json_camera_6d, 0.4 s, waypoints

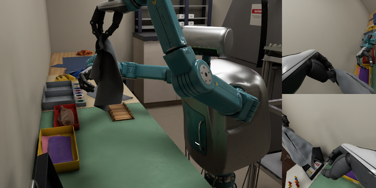R -177 -30 1097, 58 55 -60, -79 18 -59, 24, tips 15 27 124, 21 66 125, 4 66 126. L -121 -185 871, -34 84 42, 86 46 -22, 0, tips 16 -40 123, 22 -54 125, 4 -53 124. Base. Camera 589, 0 -95 -31
{"right": {"position": [-0.177, -0.030, 1.097], "rotation": [0.212, -0.814, -0.541, -0.789, 0.184, -0.586], "gripper": 0.024, "thumb": [0.015, 0.027, 0.124], "index": [0.021, 0.066, 0.125], "middle": [0.004, 0.066, 0.126]}, "left": {"position": [-0.121, -0.185, 0.871], "rotation": [0.378, -0.289, 0.880, 0.860, 0.462, -0.218], "gripper": 0.000, "thumb": [0.016, -0.040, 0.123], "index": [0.022, -0.054, 0.125], "middle": [0.004, -0.053, 0.124]}, "base": [0.000, 0.000, 0.000]}

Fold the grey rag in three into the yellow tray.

{"right": {"position": [-0.178, -0.029, 1.096], "rotation": [0.211, -0.813, -0.542, -0.789, 0.186, -0.586], "gripper": 0.024, "thumb": [0.015, 0.027, 0.124], "index": [0.021, 0.066, 0.125], "middle": [0.004, 0.066, 0.126]}, "left": {"position": [-0.128, -0.071, 0.925], "rotation": [0.656, -0.234, 0.718, 0.701, 0.543, -0.463], "gripper": 0.000, "thumb": [0.017, -0.056, 0.116], "index": [0.020, -0.042, 0.120], "middle": [0.005, -0.049, 0.122]}, "base": [0.000, 0.000, 0.000]}
